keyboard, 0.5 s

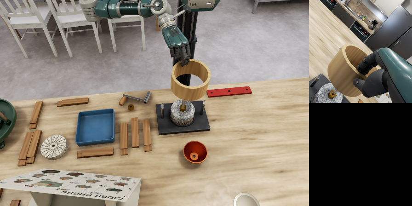R 97 598 665, 16 93 -33, 38 -36 -85, 4, tips 16 37 123, 23 58 125, 7 56 126, -11 43 56, -22 42 51. Base. Camera 903, -2 79 61, 100 3 0

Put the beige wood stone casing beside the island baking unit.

> d103 w6 k2 x4
